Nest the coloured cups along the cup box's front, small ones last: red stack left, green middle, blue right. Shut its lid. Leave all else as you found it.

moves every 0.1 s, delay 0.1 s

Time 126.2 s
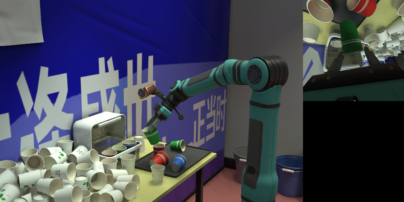C514 R490644709430571490515501401064

R428500502498511522500
R436503504499509515500
R453505505500506508500
R470506503500504504500
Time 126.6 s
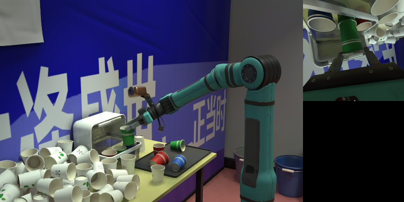C514 R465643710412547499502500400064

R486505501
R495502499500501501500
hold
hold
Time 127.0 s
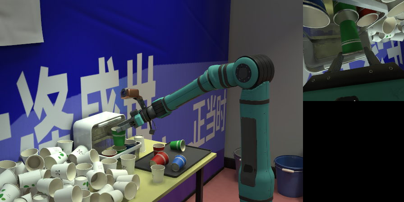C514 R457645711410544502498500400064

hold
R500508499
R500519499
R500533499
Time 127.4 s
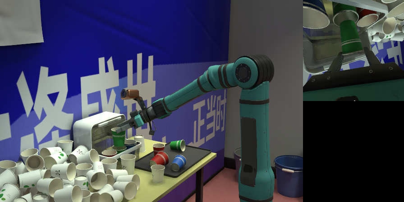C514 R457647711410544502498500400064

R500541499
R500540499
R501535499
R501524499
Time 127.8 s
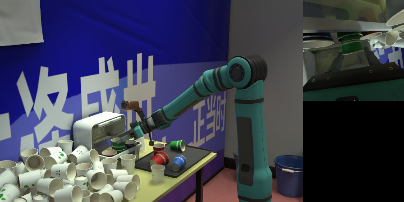C514 R457660711410544502498500400064

R501516499
hold
R500502499
hold
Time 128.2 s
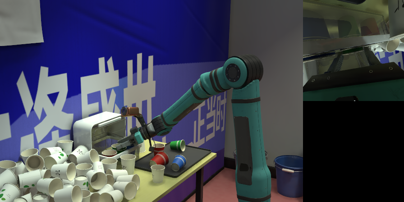C514 R457666711410544502498500400064

hold
R501499499500500500511
hold
hold
hold
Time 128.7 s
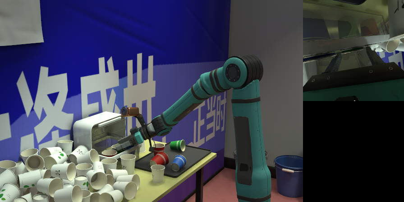C514 R457666711410544502498500400075

R500494499
R500485499
R506473499500500497500
R515460498500500492500
R526457497499503485500
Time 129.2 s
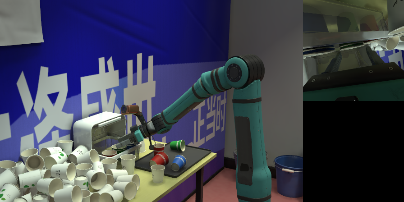C514 R457663711410544502498500400075

R534463496499508479500
R537475496498513476500
R537485497498517476500
R535491498496520477500
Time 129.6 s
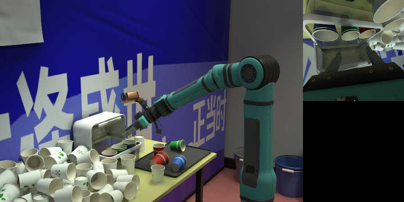C514 R467650710422563507491499400075

R534494499495522478500
R535494498493525479500
R537496498492528479500
R539496497491531481500
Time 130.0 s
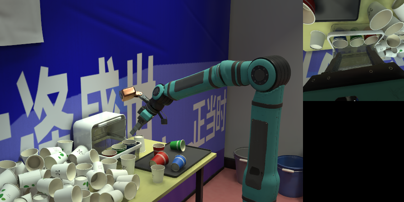C514 R479648709445582519466499406075

R540497496489534482500
R541499496488537484500
R540501495487539486500
R538502495486541489500
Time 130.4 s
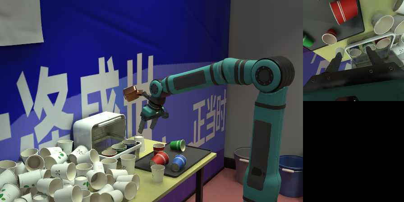C514 R493647708473593524432499427075

R536504495485542491500
R532506496484542493500
R528508496483541494500
R522509496482540497500
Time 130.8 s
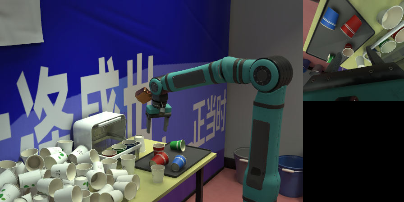C514 R505648707494599515405499468075

R517510495481540499500
R512512495480540502500
R507514496479540504500
R502517496481537506500
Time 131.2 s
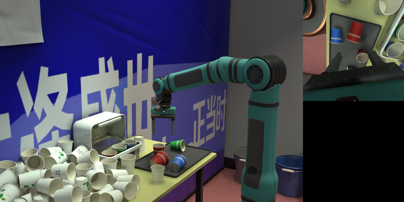C514 R512652706498600494402499517075

R499522497484533507500
R498524497488525506500
R499522498493515504500
R499516498
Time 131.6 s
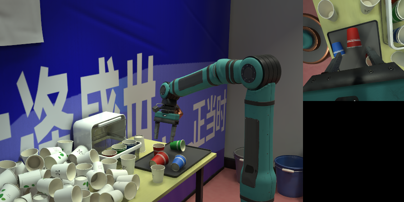C514 R512659705484596477417500556075

R500509499
hold
hold
hold
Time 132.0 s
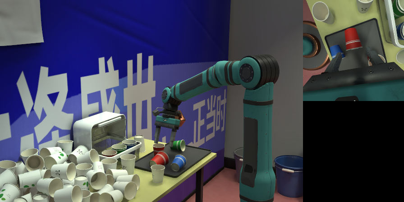C514 R512664705481595475420500560075

hold
R501506499501500500504
R501515499
R501527498
R500533499
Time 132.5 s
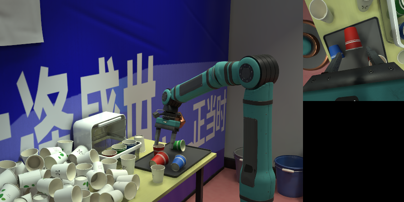C514 R512667705481595476420500560075

R500534499
R500529499
R501521499500500500500
R501513499
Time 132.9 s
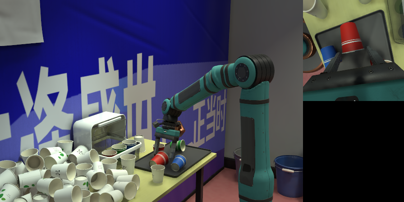C514 R512679705481595476420500560079

hold
R500501499
hold
hold
hold
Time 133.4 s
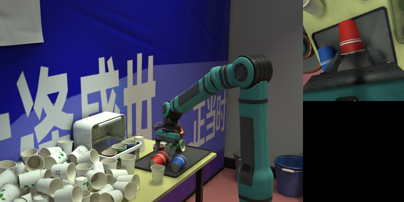C514 R512681705482595476420500560079

R501499499500500500485
hold
hold
hold
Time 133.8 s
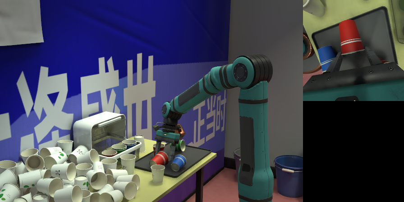C514 R512681705482595476420500560067

R500498499500500500496
hold
hold
hold
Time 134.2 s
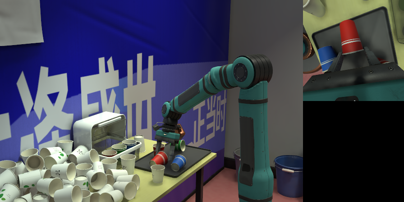C514 R512681705482595475420500560063

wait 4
R500490499500499500500
R501481499500496500500
R501470498500485500500
R502465498501472500500
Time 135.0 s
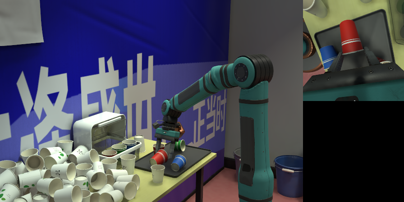C514 R512677705482595475419500558063

R500467498502462500500
R499471498504458499500
R496477498510458498500
R493480499516460499500
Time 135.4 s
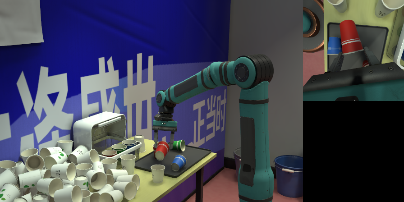C514 R512667704495596473402500517063

R490483500523462502500
R488484500526464505500
R487484500528466508500
R486484498529468511500
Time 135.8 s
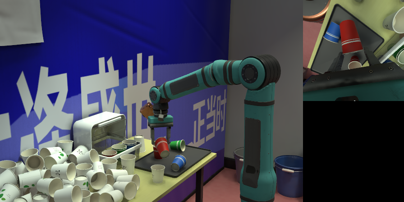C514 R508661705500600499404499471063

R485484496528468515500
R484484494527469518500
R484484492524469520500
R484484491521471521500
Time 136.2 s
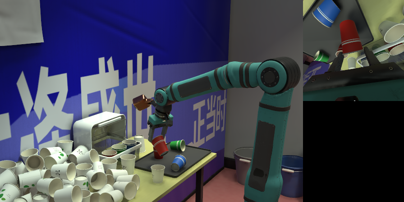C514 R502656704477593527423500436063

R486486490517473521500
R488487490514476521500
R490488490511479519500
R491488490509481518500
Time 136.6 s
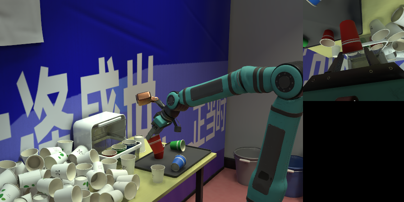C514 R497651700446578532448500414063

R491488490508481517500
R490489489507480517500
R488488487505476518500
R485486483504472519500
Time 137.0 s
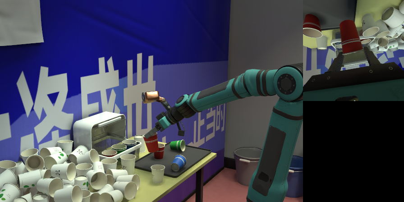C514 R494648696425562524470500405063

R479485480502466518500
R472486477501461514500
R459490481500463509500
R445495486499469504500
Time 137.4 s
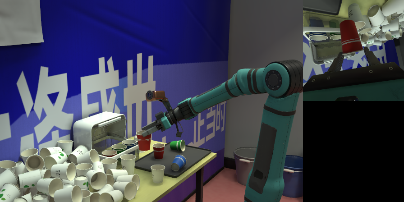C514 R486643689411546492510501400063

R434499497499480501500
R428501506499489500500
R432503513
R438504515
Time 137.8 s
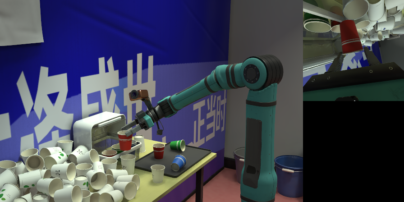C514 R463643689415544471532501405063

R454505513
R469505508
R485504504
hold
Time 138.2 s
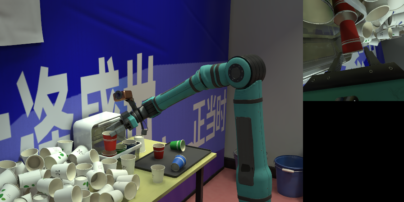C514 R448645694415544471533500405063

hold
hold
hold
R501507499
R501517500
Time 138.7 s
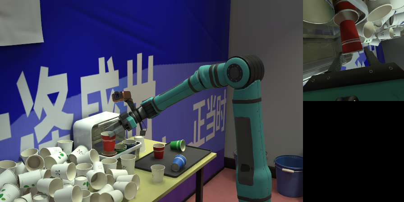C514 R447646694415544471533500405063

R501531500
R501539500
R501539499
R501534499
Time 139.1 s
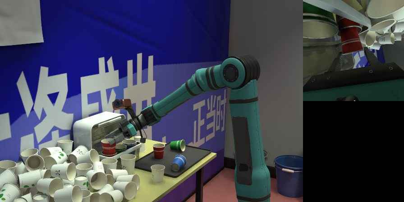C514 R447656694415544471533500405063

R500524499
R501515499
hold
hold
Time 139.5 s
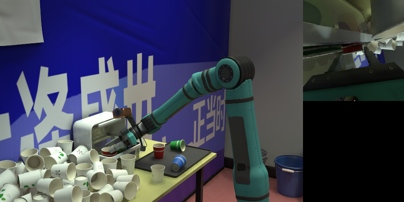C514 R447665694415544471533500405063

R500499499
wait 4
R501498499500500500512
hold
hold
